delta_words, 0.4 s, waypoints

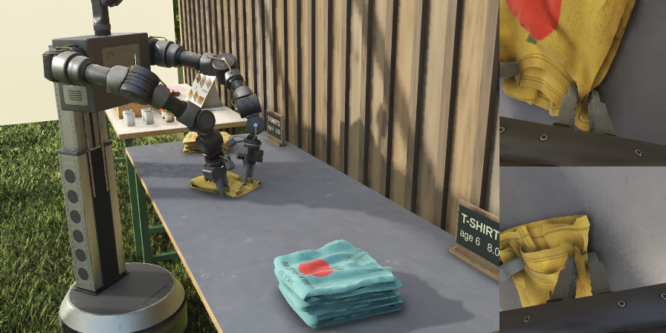R -115 654 1866, 18 95 27, -55 32 -77, 18. L -35 653 1971, -19 95 -26, 56 33 76, 17. Base. Camera 673, -1 29 96, 100 3 0

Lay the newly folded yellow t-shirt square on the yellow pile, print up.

R right 1 away 2 close 6 L left 1 near 1 tipaway 0 close 6 B500500500
